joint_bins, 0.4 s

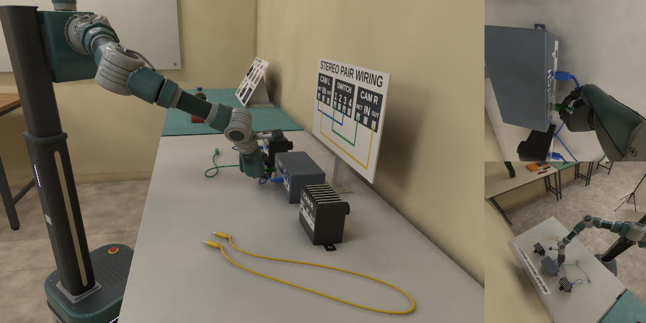R joints 115 117 -136 69 -57 46 -80, 281 -682 59, 92 20 -33, -30 -17 -94, 0, tips 22 52 119, 21 73 127, 5 40 64, -10 37 59, -21 38 54. Torso joints 737. Base. Camera -523 -1237 463, 72 59 -37, 63 -77 0

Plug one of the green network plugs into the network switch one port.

131 128 126 125 131 130 126 0 132 121 132 128 128 128 128 128 128 128 128 128 128 128 128 128 128 128 128
